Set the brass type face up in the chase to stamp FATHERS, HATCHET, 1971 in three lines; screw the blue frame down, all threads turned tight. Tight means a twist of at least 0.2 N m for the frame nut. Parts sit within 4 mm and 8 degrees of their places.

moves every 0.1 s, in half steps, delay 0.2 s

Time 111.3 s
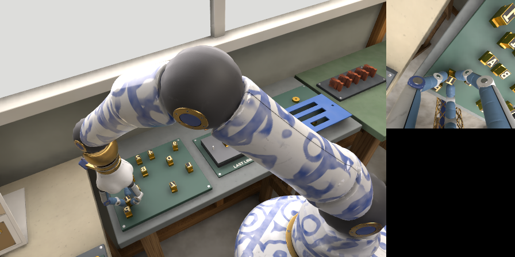C544 R443660347504600503580495560019t500485647i516509647m484509647e498549313

Rt500507496i487493494m512493494
R500494500
R500474500t500507496i489495495
R504452503500496500500
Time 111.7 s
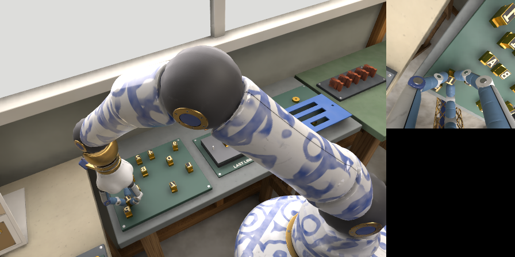C544 R443660347504600503580495560016t500486646i515507646m485508646e498549313

R523452517502476500500
R546466536502454500500
R567480553502432500500
R580488559504418501500
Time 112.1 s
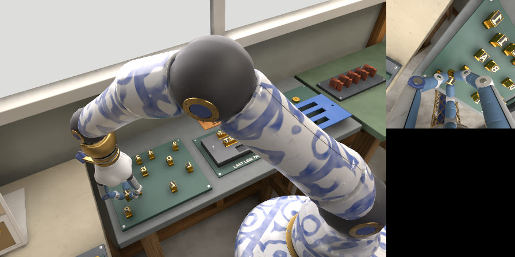C544 R445652349504600504576495565015t500487645i515507646m485508646e502545313

R585492563504412501500
R587496563504412499500
R585500565505412497500
R585500565507410497500
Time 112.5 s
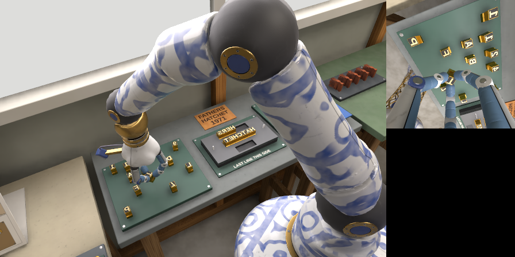C544 R461649361499600508530493595015t500487645i515507646m485508646e514537321

R585500565507410497500
R587500565507410497500
R585500565507410495500
R585500565507410495500
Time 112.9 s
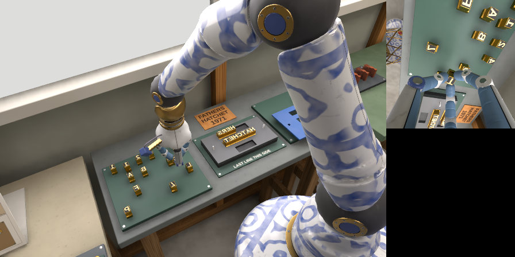C544 R479650375495599510466488593015t500487645i515507646m485508646e526532328

R585500565508412493500
R585498565508412493500
R585500565508410493500
R585500565509412494500
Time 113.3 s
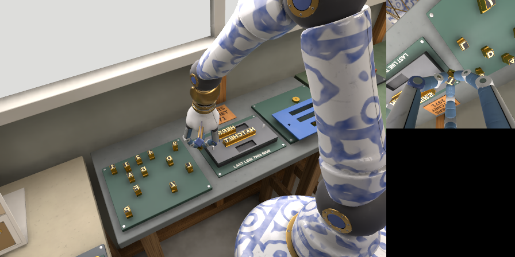C544 R496650389491599511416486553015t500487645i515507646m485508646e537531335

R584502567510412492500
R581502564510414492500
R565504550508430493500
R546504534505452495500
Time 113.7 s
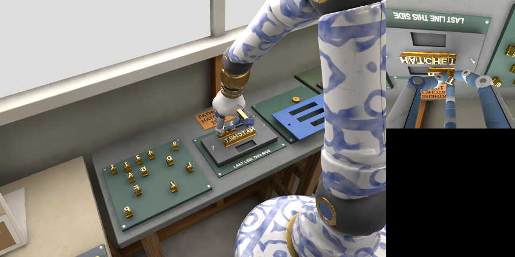C544 R515650403489599511401490491015t500487645i515507646m485508646e547531343

R523502517503476496500
R507500506502492498500
hold
hold
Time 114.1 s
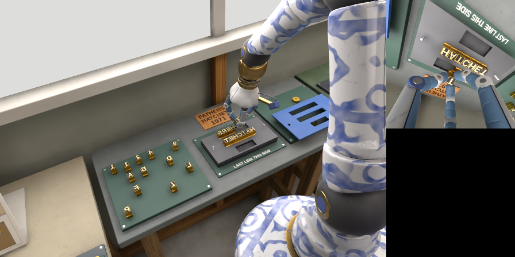C544 R525651411489599510411494455015t500487645i515507646m485508646e553533349

R500510502498502502500
R498522502495502505500
R498526502
R498520500
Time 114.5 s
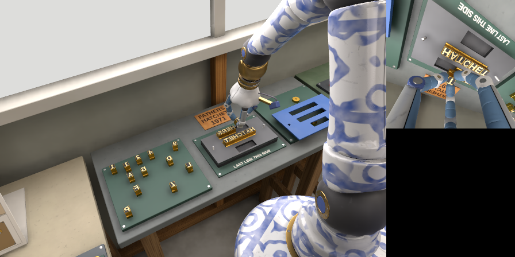C544 R525651411489599510411494454015t500487645i515507646m485508646e553534349

R501512496
R501506496498500500500t500506498i489494494
R500504500492500498500
R497506504487500495500
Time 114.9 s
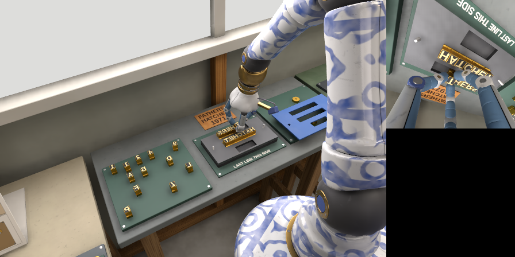C544 R524656411487599508411492455015t500487645i515507646m485508646e553536353

R495510505483500492500
R495512505484500490500
R495508503
hold
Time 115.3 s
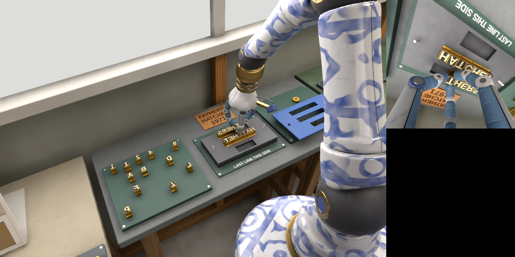C544 R524657411490599500411491456015t500486646i515506646m485507646e552538357

hold
R498504500t500504498i491497496m508496497
Rt500501499i497499499m503499499
Rt500499500i501500500m499500500
Rt500499500i501501500m499501500
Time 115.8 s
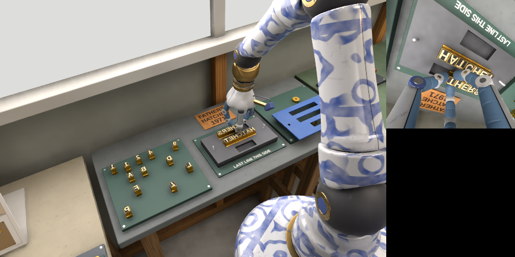C544 R524658411492600496411491456014t500487646i515506646m485507646e550540359

Rt500498500i501501500m498501500
Rt500498500i502502500m498502500
Rt500497500i503503500m498502500
Rm499501500
Ri504503501
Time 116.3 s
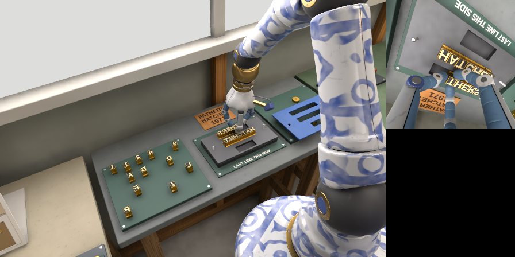C544 R524659411492600496411491456019t500484646i516506645m483509646e550540359

Ri504503501m501500500
R500496498i504503501
R500482498
R496468497
R476472487t500498500i500501501
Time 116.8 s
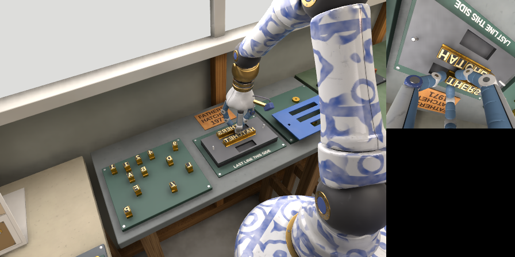C544 R524658411492600496411491456022t500482646i518508645m483509646e550540359

R450486473i498500500m499501500
R427494460t500497501
R411496455500500498500i498501500
R406498450
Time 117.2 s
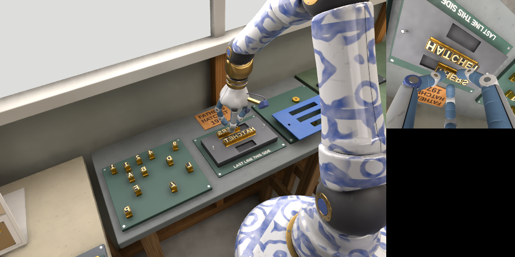C544 R517653407492600496411491456025t500481646i519510646m483510646e548538355

R404498449
R406498450500500500500
R406500450
R406500450500500500500
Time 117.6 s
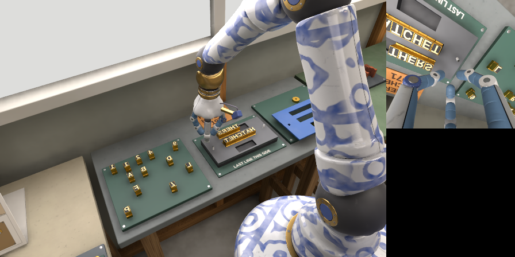C544 R497653397493600496410492456026t500479647i518511646m482510646e540537351

R406500450
R406500450502500498500
R406500450
R406500450
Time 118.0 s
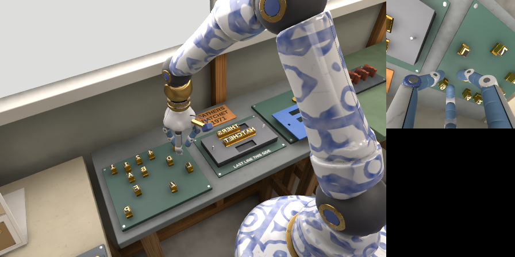C544 R479653387494600496410493456026t500479647i518511646m482510646e530539348

R406500452
R404502449500498500500
R410506453
R428508463
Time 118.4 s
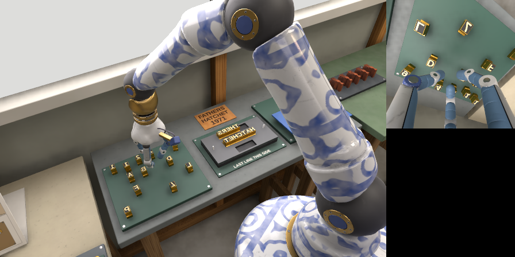C544 R456653375495600498410494456026t500479647i518511646m482510646e519543345

R450508473
R474504486
hold
hold
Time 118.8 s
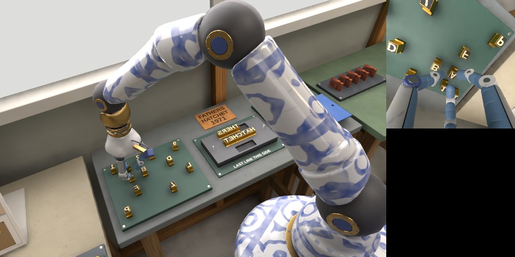C544 R443655368495600497411495456026t500479647i518511646m482510646e510548343

hold
R500510500
R500520500
R500524500
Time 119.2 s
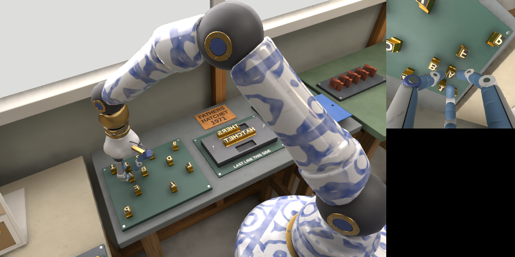C544 R442655368495600497411494456026t500479647i518511646m482510646e509548343

R500522500
R500514500
R500506500
hold
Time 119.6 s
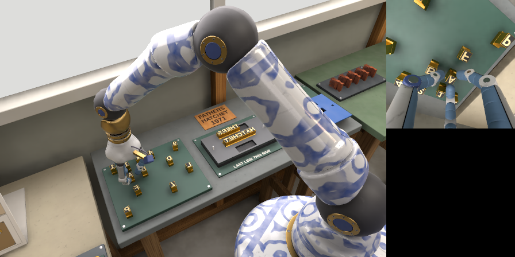C544 R442660368495600497411494456026t500479647i518511646m482510646e507550344

hold
Rt500503500i498499501m501499501
Rt500505500i496498501m503498501
Rt500505500i496497500m504498500
Rt500505500i495497500m505497500
Rt500505500i499499499m501500499
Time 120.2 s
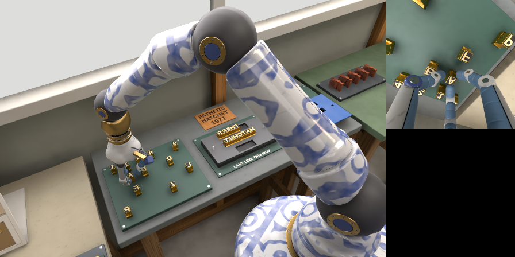C544 R442660368495600497411494456023t500482647i517510647m483510647e507551344

Rt500501500i497499499m502499499
Rt500504498i493496497m507497497
Rt500506496i488493494m511494494
R500496500t500508495i487493493m513493493
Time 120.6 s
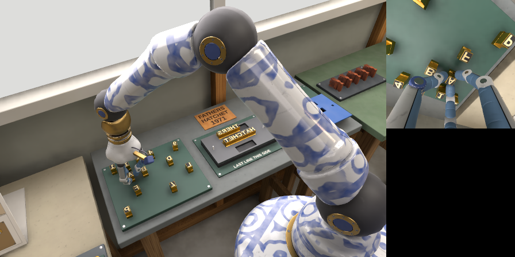C544 R442660368495600497411494456018t500486647i516509648m484509647e507551344

R500472500
R504450501
R524452511502500500500t500507497
R548468524m512495494
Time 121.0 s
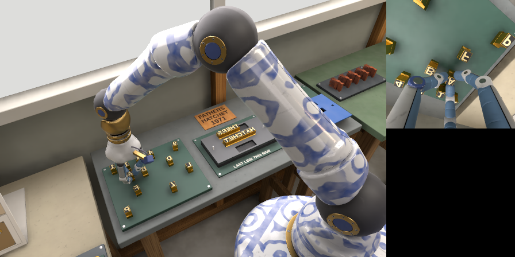C544 R442658368495600497411494456015t500487646i514507647m485507646e508550344

R570482537504498501500
R585488544504500501500
R591492545504500501500
R589496545504500501500
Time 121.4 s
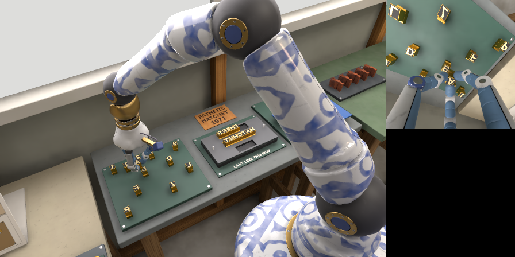C544 R451651372494600499411494455015t500486646i514507647m485507646e516543343

R589500545504500501500
R589500545504500501500
R591498545504500501500
R591498545504500501500
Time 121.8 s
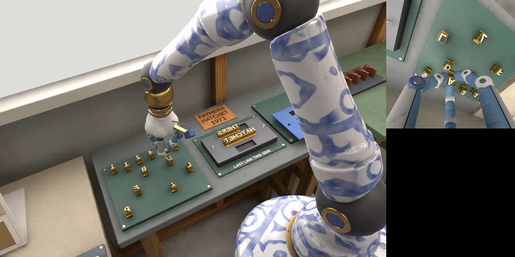C544 R470650382493600502411495455015t500486646i514507647m485507646e527537344

R591500545504500501500i487495494
R588500547504500501500
R588498547504500501500
R589498545504500503500
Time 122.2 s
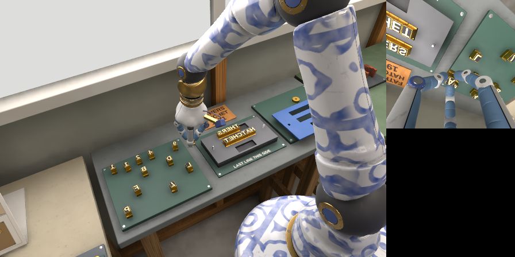C544 R489650392491599505411495455015t500486646i514507647m485507646e537534344

R589500543
R589500545504502501500
R588500547504502501500
R585502544504500501500
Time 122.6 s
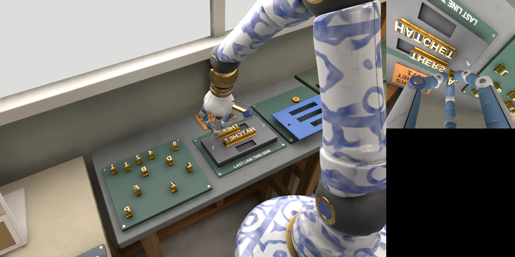C544 R508650402489599507411494454015t500487646i514508647m485507646e546533346

R568504535504500501500m513496495
R546504524
R524502511
hold
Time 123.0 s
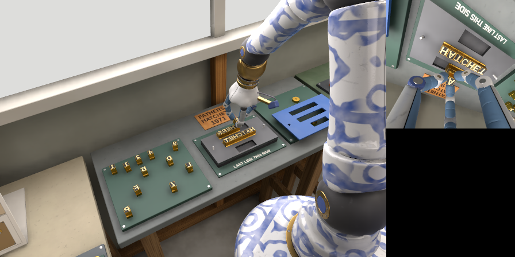C544 R526650411488599510411494455015t500487646i514508647m485508646e553533348

hold
hold
hold
R500512502498500502500i486496493m513495493e496506509
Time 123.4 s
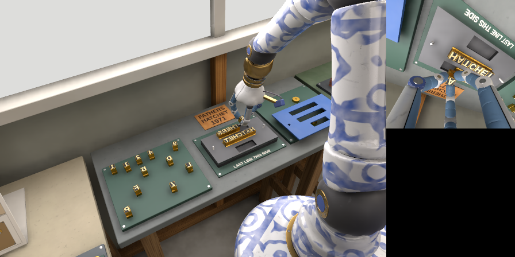C544 R529651412489599510411494455015t500487646i514508647m485508647e554534349

R499522504497500505500e498512520
R497526504
R498520500
R499512494
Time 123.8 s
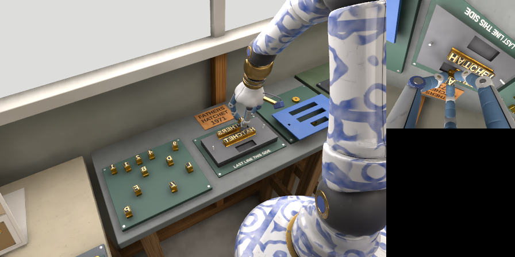C544 R528653413487599509411493455015t500487646i514508647m485508647e554535351

R501504496498500500500
R500504500493500496500
R497506504487500493500
R495510505483500492500
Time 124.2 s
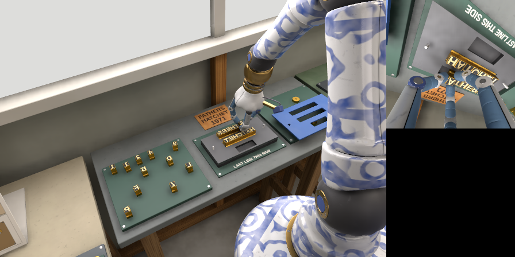C544 R528656412486599508411492455015t500487646i514508647m485508646e554536353

R495512505483500492500
R497510504489500494500
R498504502t500506497m513497494
hold
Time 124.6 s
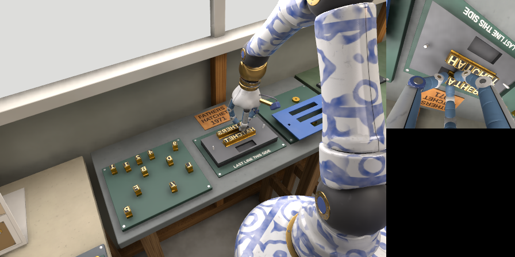C544 R528658413491600498411491456015t500487646i514508646m485508646e551540358

hold
Rt500503498i493498497m507498497
Rt500499500i499500500m500499500
Ri501500500m499500500
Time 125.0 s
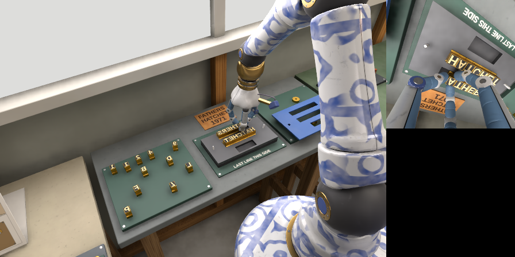C544 R528658413493600496411492456015t500487646i514508646m485508646e550540359

Rt500499500i501501500m499501500
Rt500498500i501502500m499502500
Rt500497500i502502500m498502500
Rt500497500i503503500m497502500
Rm498501500
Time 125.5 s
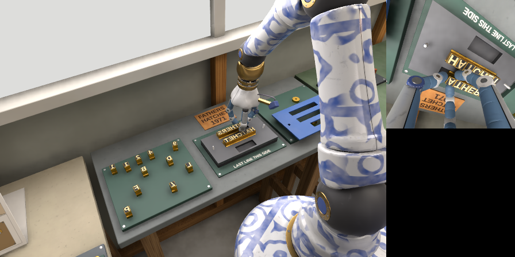C544 R528658413493600496411492456018t500485646i516508647m483508646e550540359

Ri503503500m501500500
Ri503502500m501500500
R500492500
R500474500i503501501
R488468491t500499500
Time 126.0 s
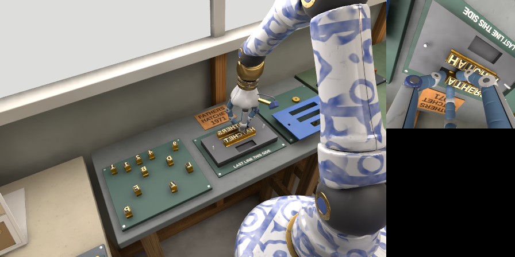C544 R527659413493600496411492456023t500482646i517511646m482510646e550540359

R465476474t500498500i500499500
R438488456500498500500i499499500
R420494442t500498501m500501500
R411496435500498498500
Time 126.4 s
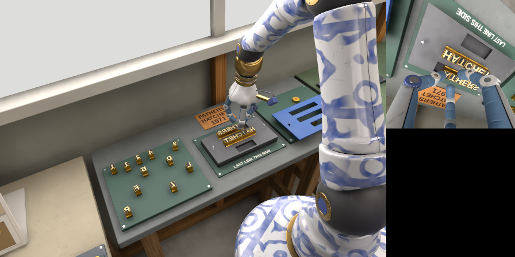C544 R524653411493600496410492456026t500481646i520511647m482510646e549538355

R410498434500498498500
R408500434500496500500
R410500434500496500500
R410500434
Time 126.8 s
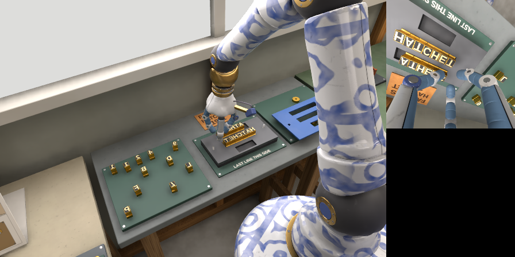C544 R506653398494600497411493455026t500479647i519511646m482511647e542535349

R410500434500498500500
R409500436500498500500
R408500434500498500500
R408500434500496500500
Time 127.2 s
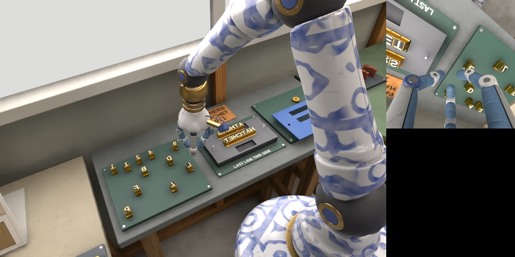C544 R489653385494600497412494453026t500479647i519511646m482511647e534535344

R410500434
R409502436500498500500
R409504436502498500500
R420508442
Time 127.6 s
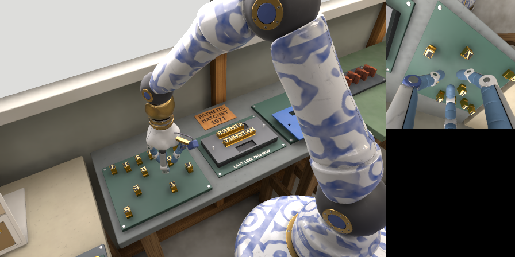C544 R467653369495600497413495451026t500479647i519510646m482511647e524538341

R440510455500498500500
R465508474
hold
hold
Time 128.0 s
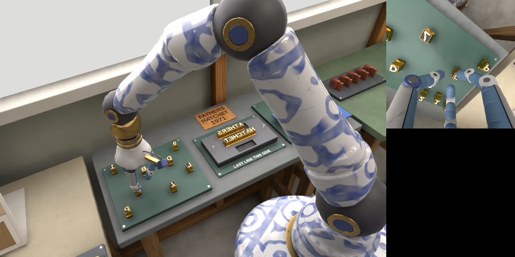C544 R450654357496600498414496450026t500479647i519510646m482511647e514542338

hold
R500500500
hold
R498508500
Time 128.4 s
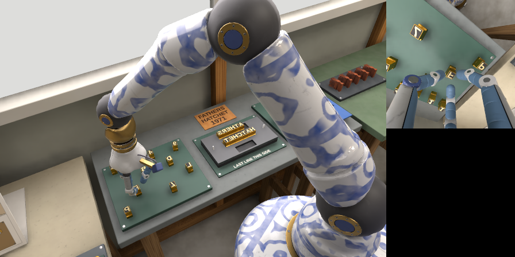C544 R449655356496600498414495450026t500479647i519510646m482511647e513543337

R498518500
R500524502500500502500
R500524502
R500514500
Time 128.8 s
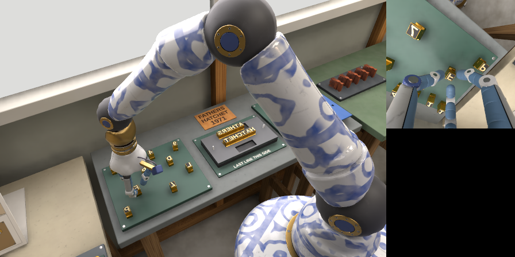C544 R448657356496600498414495450026t500479647i519510646m482511647e512544338

hold
hold
hold
Rt500503500i498499500m502499500
Rt500506500i496498500m504497500
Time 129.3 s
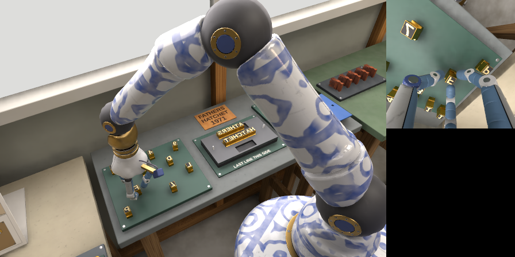C544 R448660356495600497414494450026t500479647i519510646m482511647e511545339

Ri496498500
Rt500506500i496498500m504497500
Rt500506500i500501500m501500500
Rt500503498i496498498m504498498
